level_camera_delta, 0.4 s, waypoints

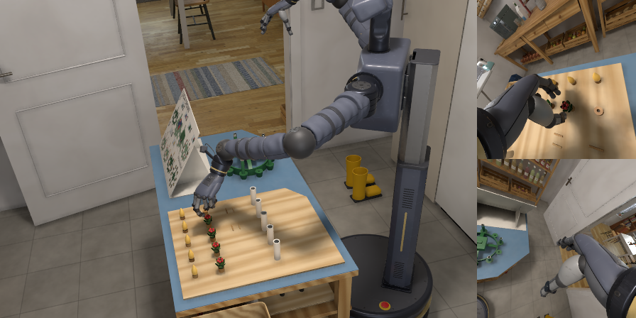R 104 680 2013, 0 100 0, -93 0 36, 96, tips 15 -12 123, 21 106 124, 4 106 125, -13 107 122, -28 104 102. L -194 1071 1370, 0 100 0, 71 0 71, 40, tips 15 -19 124, 23 -75 125, 6 -74 125, -10 -40 66, -21 -39 59. Base. Camera 1161, -4 54 84, 100 8 0

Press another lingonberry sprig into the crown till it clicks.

R499500500 L499534500500500499493t500496499i500502500m500502500r500500499l500500500 B500500500
